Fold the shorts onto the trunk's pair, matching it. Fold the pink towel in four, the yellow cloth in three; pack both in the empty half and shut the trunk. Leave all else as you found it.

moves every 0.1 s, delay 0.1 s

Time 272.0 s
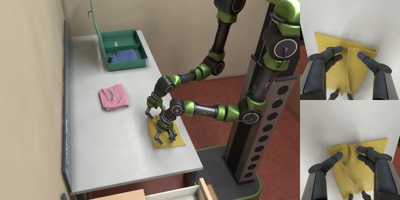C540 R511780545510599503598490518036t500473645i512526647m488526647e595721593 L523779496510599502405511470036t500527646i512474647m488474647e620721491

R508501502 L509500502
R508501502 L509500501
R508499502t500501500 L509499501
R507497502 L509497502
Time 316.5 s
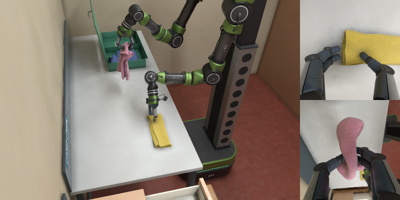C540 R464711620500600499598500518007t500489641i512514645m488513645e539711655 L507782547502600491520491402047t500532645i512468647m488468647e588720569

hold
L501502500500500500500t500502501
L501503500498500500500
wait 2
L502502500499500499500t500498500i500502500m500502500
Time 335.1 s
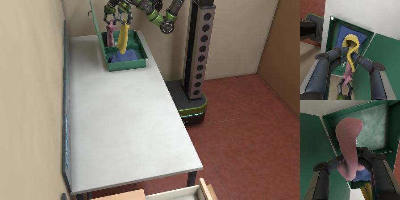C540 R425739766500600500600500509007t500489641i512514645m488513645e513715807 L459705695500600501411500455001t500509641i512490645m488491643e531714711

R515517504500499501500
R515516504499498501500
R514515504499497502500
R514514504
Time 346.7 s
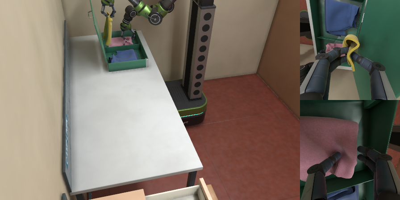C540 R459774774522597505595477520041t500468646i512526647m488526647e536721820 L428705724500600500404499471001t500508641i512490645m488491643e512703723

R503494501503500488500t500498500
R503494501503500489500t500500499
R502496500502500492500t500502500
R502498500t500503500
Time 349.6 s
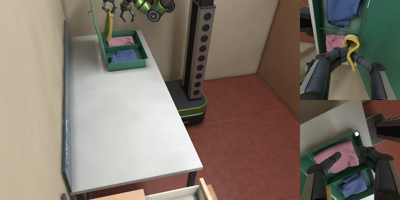C540 R456743797513599502599487490042t500469646i512529647m488529647e539721823 L427705744500600500404500473001t500508641i512490645m488491643e511701731

R493493533501514505500 L500499531501501500500
R493494534500514505500 L500499530
R493495533500513504500 L500500529
R493496532500512504500 L500499526500501500500
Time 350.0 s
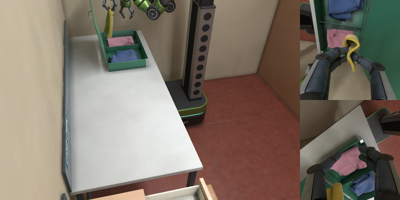C540 R453741809507600500596493474042t500469646i512529647m488529647e541722824 L427705754500600500404500473001t500508641i512490645m488491643e511699736

R493496531501512504500 L500499525
R494497529501511504500 L500499522500501501500
R495497527501510504500 L501499519
R495498524500509503500 L501499515
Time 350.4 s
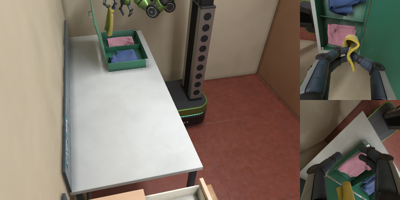C540 R451740819503600500592497460042t500469646i512529647m488529647e542722824 L426705763500600500403500474001t500508641i512490645m488491643e510697740

R496498522500508503500 L501499512500501500500
R497499515 L501499507
R499499508
hold
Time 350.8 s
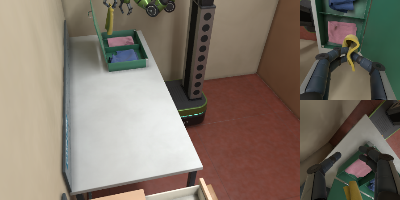C540 R449740826500600499588499453042t500469646i512529647m488529647e542722824 L426705767500600500403500475001t500508641i512490645m488491643e510696743

hold
hold
hold
hold
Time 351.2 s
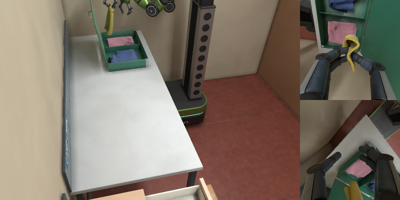C540 R449740827500600500588500453042t500469646i512529647m488529647e542722824 L426705767500600500403500475001t500508641i512490645m488491643e510696743

R502499499
L502499499
hold
hold
R501499499
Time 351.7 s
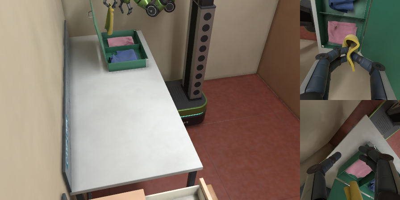C540 R449740827500600500588500453042t500469646i512529647m488529647e542722824 L426705767500600500403500475001t500508641i512490645m488491643e510697743

L501502498
L500506497
L499511496
L498514495
L498515495
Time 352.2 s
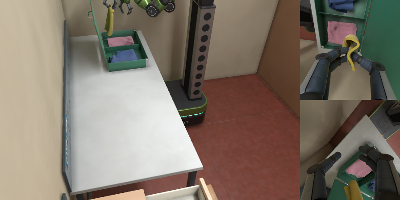C540 R449740827500600500588500453042t500469646i512529647m488529647e542722824 L426706767500600500403500475001t500508641i512490645m488491643e510697742

L497516495
L497517495
L496518495
L496518496500500501500
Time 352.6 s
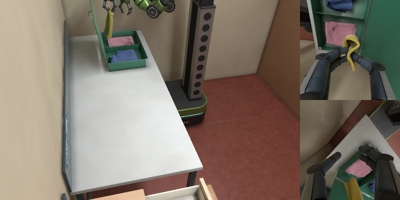C540 R449740827500600500588500453042t500469646i512529647m488529647e542722824 L425713765500600500403500475001t500508641i512490645m488491643e511699741

L495519496
L495520496500500502500
L495520496
L497520497500500503500
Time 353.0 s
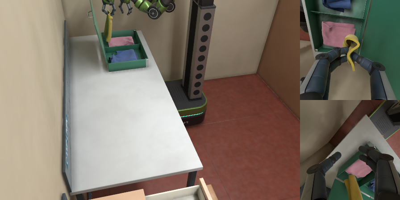C540 R449740827500600500588500453042t500469646i512529647m488529647e542722824 L422719764499600500403499474001t500508641i512490645m488491643e513700739

L500520498499500504500
L503520500499501505500
L506519501498501506500
L508516501498501506500
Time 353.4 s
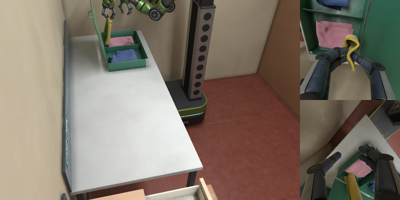C540 R449740827500600500588500453042t500469646i512529647m488529647e542722824 L421726763497600499403496474001t500508641i512490645m488491643e516703738

L513514502498501506500
L517512503499501505500
L520511504499501505500
L521511504499501505500
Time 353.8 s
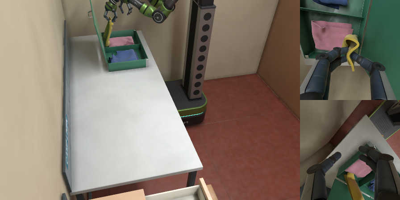C540 R449740827500600500588500453042t500469646i512529647m488529647e542722824 L425732764489599497404489476001t500508641i512490645m488491643e522707737

L520512504499501504500
L519513504499501503500
L518513504499500502500
L517513504499500502500
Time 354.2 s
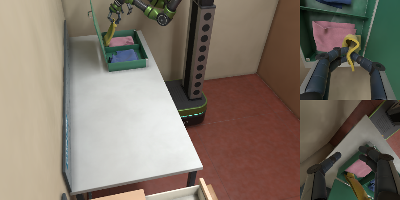C540 R449739827500600500588500453042t500469646i512529647m488529647e542722824 L431736766484599496404484477001t500509641i512490645m488491643e530711736

L517513504499500502500
L516513503499500502500
L516512503500500502500
L515512503500500502500
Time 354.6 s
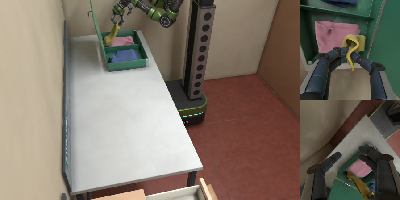C540 R449740827500600500588500453042t500469646i512529647m488529647e542722824 L436741767482598495404482477001t500509641i512490644m488491643e536714735

L515512502500500502500
L512509502
L508505501
hold
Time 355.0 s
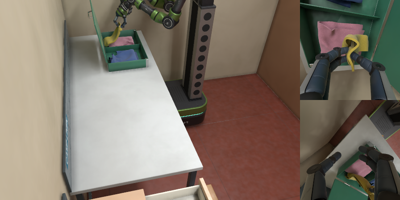C540 R449740827500600500588500453042t500469646i512529647m488529647e542722824 L441745768480598495405480477001t500509641i512490644m488491643e541716733

hold
hold
hold
hold
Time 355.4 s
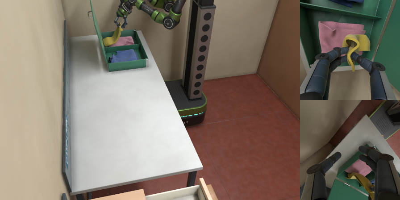C540 R449740827500600500588500453042t500469646i512529647m488529647e542722824 L442745768480598495405479477001t500509641i512490644m488491643e542716733

hold
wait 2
L505502500
L508506501500500499500
L512509502
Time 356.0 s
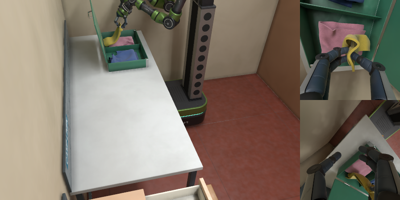C540 R449740827500600500588500453042t500469646i512529647m488529647e542722824 L442745768480598495405480476001t500509641i512490644m488491643e542716733

L513510503500500498500
L515512503501501498500
L515512503501501497500
L515513503501500497500
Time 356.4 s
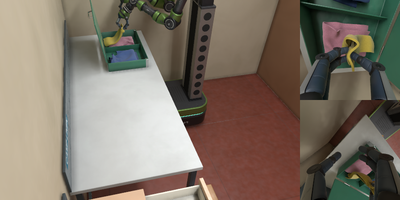C540 R449740827500600500588500453042t500469646i512529647m488529647e542722824 L445748769482598495405481476001t500509641i512490644m488491643e544717732

L515514503501500497500
L515515503501500497500
L514516503501500496500
L514515503501500495500
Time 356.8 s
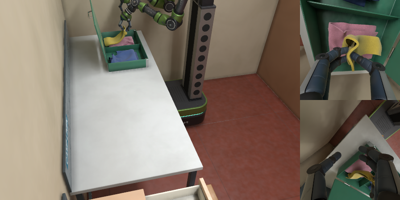C540 R449740827500600500588500453042t500469646i512529647m488529647e542722824 L450754770486599497404485477001t500509641i512490645m488491643e547718731

L513516503501500494500
L513516502502500493500
L512516502502500493500
L511516502502500493500
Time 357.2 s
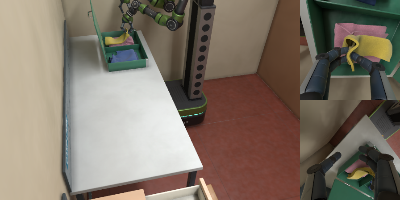C540 R449740827500600500588500453042t500469646i512529647m488529647e542722824 L455760772492600498403492476001t500508641i512490645m488491643e548718730

L510516502502501494500
L509515501502501494500
L508514501502500494500t500478487
L507513501502500493500
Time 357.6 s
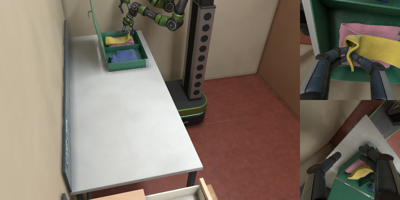C540 R449740827500600500588500453042t500469646i512529647m488529647e542722824 L458765772500600500403500476001t500508641i512490645m488491644e548718730

L505512501502500493500m500518491
L504511500501500494500
L504511500501500495500
L504510500501500495500m500519491
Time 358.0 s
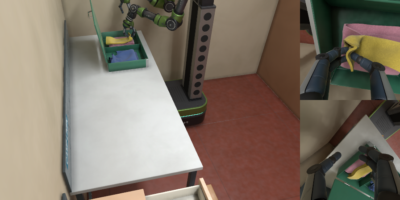C540 R449740827500600500588500453042t500469646i512529647m488529647e542722824 L460770773508600502403508476001t500508641i512490645m488491644e546718731

L504509500502500496500
L502505500501500497500
Lt500478487
hold
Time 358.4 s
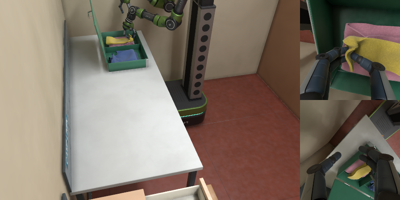C540 R449740827500600500588500453042t500469646i512529647m488529647e542722824 L461773773513599503404513476001t500508641i512490645m488491644e545717731

hold
L502500500501500498500
L503500500501500497500
L504499500502501495500
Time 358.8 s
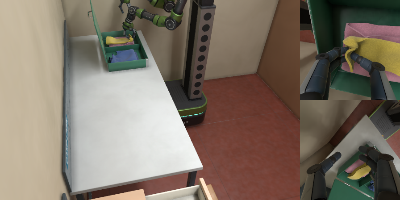C540 R449740827500600500588500453042t500469646i512529647m488529647e542722824 L461773773514599504404515476001t500508641i512490645m488491644e544717731

L505499500502501493500
L506499501502501492500
L506499501502500491500
L506499501502500492500
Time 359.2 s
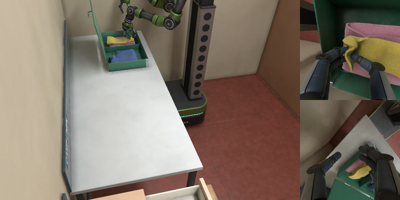C540 R449740827500600500588500453042t500469646i512529647m488529647e542722824 L463773774522597506405523477001t500508641i512489645m488491644e543717732

L505499500502500492500
L505499500502500493500
L504499500501500494500
L503499500501500496500
